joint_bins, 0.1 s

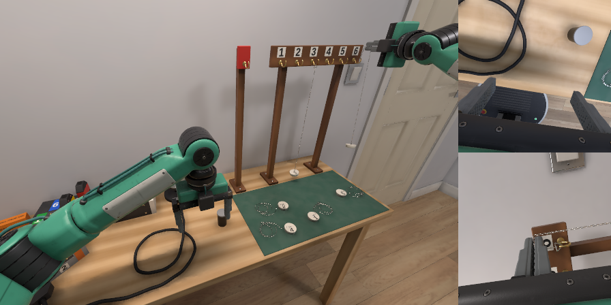R joints -19 105 40 77 79 -26 -70, 666 -720 515, 98 -22 -3, -3 1 -100, 2. L joints 77 1 -65 96 78 -115 89, 492 -97 132, 0 0 -100, 0 -100 0, 110. Torso joints 434. Camera 140 -34 528, 82 -30 -49, -34 -94 0

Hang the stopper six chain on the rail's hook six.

130 126 128 130 127 127 128 11 128 128 128 128 128 128 128 255 128
